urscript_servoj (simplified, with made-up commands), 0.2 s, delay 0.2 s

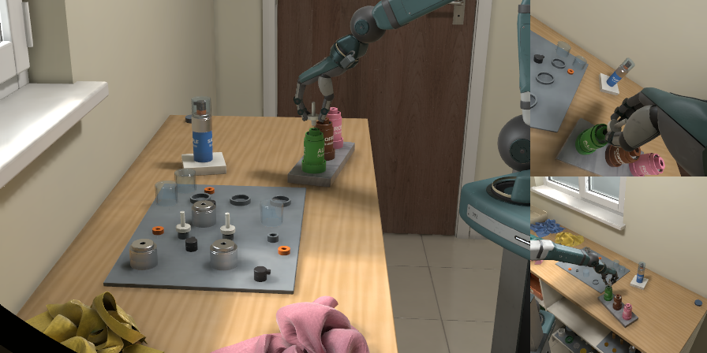R joints 57 -4 122 25 0, 323 -376 954, 0 0 -100, 55 -83 0, 21, tips 15 30 124, 24 65 125, 7 66 125. Torso joints 473. Base. Camera 1145 991 1411, -42 -83 -35, -89 46 -1
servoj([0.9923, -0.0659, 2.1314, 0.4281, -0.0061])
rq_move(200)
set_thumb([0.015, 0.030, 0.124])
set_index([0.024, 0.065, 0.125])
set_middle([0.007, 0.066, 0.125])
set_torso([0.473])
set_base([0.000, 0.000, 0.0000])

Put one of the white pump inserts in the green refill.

servoj([0.9900, -0.0658, 2.1459, 0.4133, -0.0042])
rq_move(239)
set_thumb([0.016, 0.043, 0.121])
set_index([0.023, 0.060, 0.124])
set_middle([0.006, 0.060, 0.123])
set_base([0.000, 0.000, -0.0001])
